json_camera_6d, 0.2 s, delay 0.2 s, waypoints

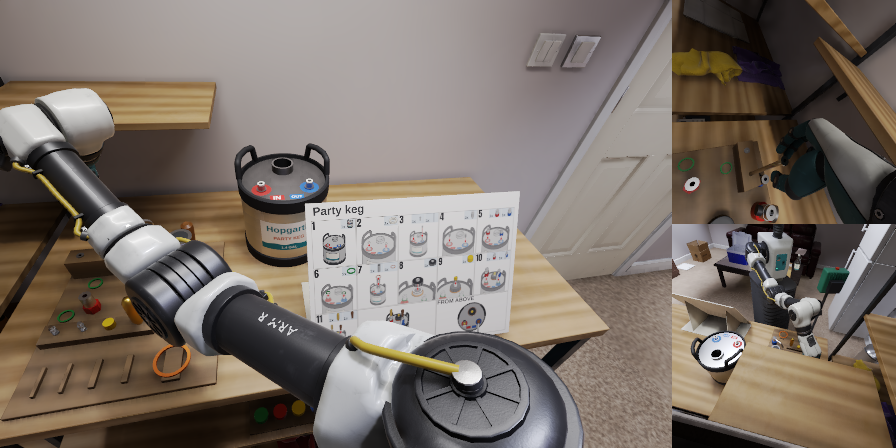R -482 -38 625, -7 75 66, -86 -38 34, 26, tips 15 27 124, 24 67 125, 6 67 126, -10 40 66, -22 39 60. Base. Head -56 38. Camera 609, 7 -75 -65
{"arm": {"position": [-0.482, -0.038, 0.625], "rotation": [-0.505, 0.540, -0.673, -0.860, -0.382, 0.338], "gripper": 0.026, "thumb": [0.015, 0.027, 0.124], "index": [0.024, 0.067, 0.125], "middle": [0.006, 0.067, 0.126], "ring": [-0.010, 0.040, 0.066], "little": [-0.022, 0.039, 0.060]}, "base": [0.000, 0.000, 0.000], "head": [-0.979, 0.663]}

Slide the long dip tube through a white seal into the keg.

{"arm": {"position": [-0.482, -0.038, 0.625], "rotation": [-0.498, 0.539, -0.679, -0.864, -0.371, 0.339], "gripper": 0.013, "thumb": [0.015, 0.032, 0.124], "index": [0.024, 0.060, 0.125], "middle": [0.006, 0.058, 0.125], "ring": [-0.010, 0.040, 0.066], "little": [-0.021, 0.039, 0.060]}, "base": [0.000, 0.000, 0.000], "head": [-0.978, 0.663]}
